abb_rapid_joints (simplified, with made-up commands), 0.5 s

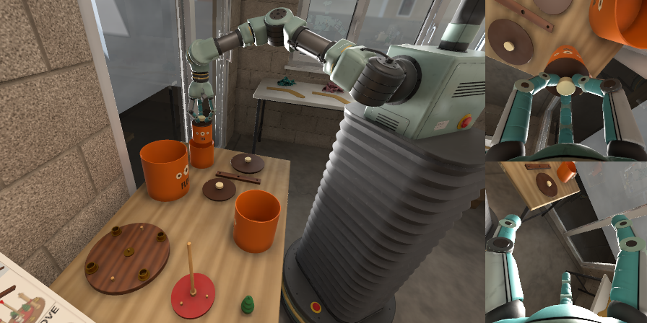R joints 50 56 -34 134 -111 76 -135, 417 -116 1102, 28 77 -57, 95 -13 29, 142, tips 0 -82 147, 71 41 147, -71 41 147. L joints 106 12 116 75 43 79 12, 470 564 976, 1 -1 -100, -39 92 -1, 23, tips 0 19 145, 16 -11 145, -17 -10 146. Torso joints 401. Base. Camera -377 776 1366, 74 -36 -56, -39 -92 7
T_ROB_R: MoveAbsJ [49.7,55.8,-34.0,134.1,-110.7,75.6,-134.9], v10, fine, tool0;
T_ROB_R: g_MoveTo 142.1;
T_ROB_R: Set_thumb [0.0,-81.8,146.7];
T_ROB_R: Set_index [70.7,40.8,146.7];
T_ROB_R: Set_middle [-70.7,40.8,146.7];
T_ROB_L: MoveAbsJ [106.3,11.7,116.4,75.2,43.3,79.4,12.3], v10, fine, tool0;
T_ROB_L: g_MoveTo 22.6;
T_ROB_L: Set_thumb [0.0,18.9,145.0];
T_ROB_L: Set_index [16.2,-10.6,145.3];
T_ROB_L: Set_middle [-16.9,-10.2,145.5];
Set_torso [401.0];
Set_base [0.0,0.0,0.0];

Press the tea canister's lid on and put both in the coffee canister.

T_ROB_R: MoveAbsJ [49.6,55.9,-34.0,134.2,-110.6,75.6,-134.9], v10, fine, tool0;
T_ROB_L: MoveAbsJ [103.3,12.3,117.5,65.4,41.9,82.1,13.3], v100, fine, tool0;
T_ROB_L: g_MoveTo 7.8;
T_ROB_L: Set_thumb [0.0,-8.0,129.4];
T_ROB_L: Set_index [-17.9,9.9,117.9];
T_ROB_L: Set_middle [17.3,9.8,118.7];
Set_base [-0.1,-0.1,0.0];
